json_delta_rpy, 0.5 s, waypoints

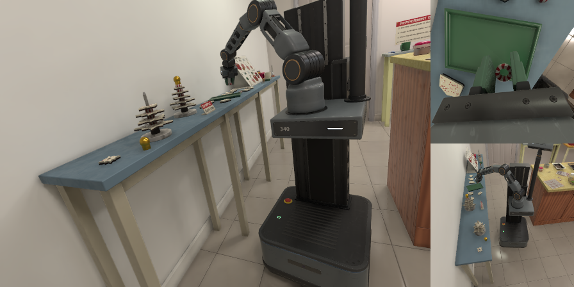R -244 -532 961, -38 -38 -84, -71 70 0, 26. Base. Camera 955 234 1042, -73 -60 -32, -57 80 -20

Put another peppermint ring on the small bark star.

{"arm": {"position": {"x": -0.2, "y": 0.0, "z": -0.1}, "grip": 0.25}, "base": {"forward": 58.2, "left": -0.1, "turn_left": -0.1}}
